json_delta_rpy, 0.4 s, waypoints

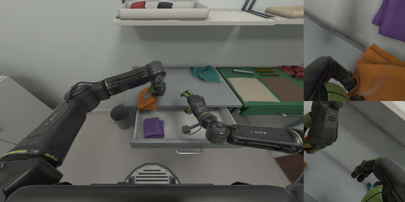R 446 -181 850, 64 12 -76, 75 13 65, 71, tips 15 3 124, 24 90 125, 7 90 125, -10 40 66, -22 39 60. L 536 1 844, 55 49 -68, 7 78 62, 2, tips 16 -35 126, 25 -52 126, 7 -54 126, -10 -43 56, -22 -42 51. Base. Head 0 50. Camera 99 -2 1280, 64 0 -77, 0 -100 0

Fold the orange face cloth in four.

{"right": {"position": {"x": 0.1, "y": 0.0, "z": 0.0}, "rotation": {"roll": -0.1, "pitch": 0.0, "yaw": 0.0}, "grip": 0.75, "thumb": {"thumb_x": 0.1, "thumb_y": -0.5, "thumb_z": 0.0}, "index": {"index_x": 0.0, "index_y": 0.2, "index_z": 0.0}, "middle": {"middle_x": 0.0, "middle_y": 0.2, "middle_z": 0.0}, "ring": {"ring_x": -0.1, "ring_y": 0.1, "ring_z": -0.5}, "little": {"little_x": 0.2, "little_y": -0.1, "little_z": 0.0}}, "left": {"position": {"x": -0.5, "y": -16.0, "z": -21.7}, "rotation": {"roll": 6.0, "pitch": -0.2, "yaw": -1.5}, "grip": 0.00, "thumb": {"thumb_x": 1.2, "thumb_y": -20.1, "thumb_z": -7.8}, "index": {"index_x": -3.2, "index_y": 10.0, "index_z": -3.9}, "middle": {"middle_x": -0.9, "middle_y": 9.2, "middle_z": -4.6}, "ring": {"ring_x": -0.2, "ring_y": 0.4, "ring_z": -0.1}, "little": {"little_x": 0.4, "little_y": 0.0, "little_z": 0.0}}, "base": {"forward": 0.0, "left": -0.2, "turn_left": 0.0}}
